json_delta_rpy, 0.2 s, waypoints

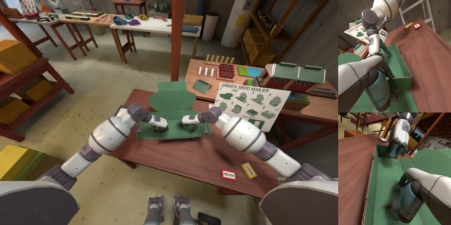R 514 -124 3, 2 4 -100, 39 92 4, 18, tips 24 33 133, 25 87 136, 9 55 93. L 472 56 36, -1 0 -100, -16 99 1, 0, tips 21 -40 131, 29 -59 133, 8 -56 78. Base. Head 0 54. Camera 118 1 745, 59 0 -81, 0 -100 0

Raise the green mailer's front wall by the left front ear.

{"right": {"position": {"x": -4.7, "y": -2.5, "z": -16.5}, "rotation": {"roll": -1.9, "pitch": 0.9, "yaw": 0.3}, "grip": 0.16, "thumb": {"thumb_x": 0.7, "thumb_y": -0.6, "thumb_z": -0.4}, "index": {"index_x": -1.0, "index_y": 2.3, "index_z": 5.0}, "middle": {"middle_x": 0.0, "middle_y": -0.1, "middle_z": -0.3}}, "left": {"position": {"x": 1.2, "y": 0.9, "z": -20.2}, "rotation": {"roll": 0.1, "pitch": -0.4, "yaw": 0.3}, "thumb": {"thumb_x": 6.1, "thumb_y": -20.5, "thumb_z": -8.8}, "index": {"index_x": 4.2, "index_y": 16.7, "index_z": -12.4}, "middle": {"middle_x": 0.5, "middle_y": 0.2, "middle_z": 0.9}}, "base": {"forward": -0.2, "left": 0.0, "turn_left": 0.0}}
